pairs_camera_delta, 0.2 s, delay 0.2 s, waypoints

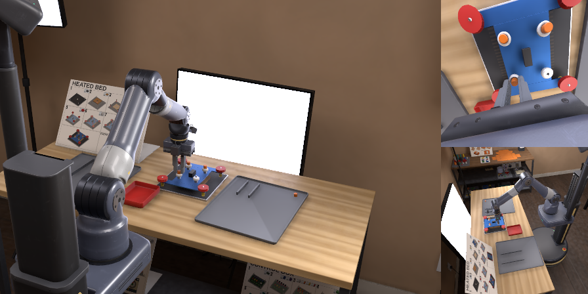R -158 85 1977, -3 91 42, 95 16 -27, 18. Base. Camera 976, 3 -91 -42

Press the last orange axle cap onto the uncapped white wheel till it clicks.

position x=+1 y=-5 z=-3 rotation rx=-0.1 ry=+0.4 rz=+0.3 grip=+6 | base forward=+1 left=+0 turn_left=+0.0
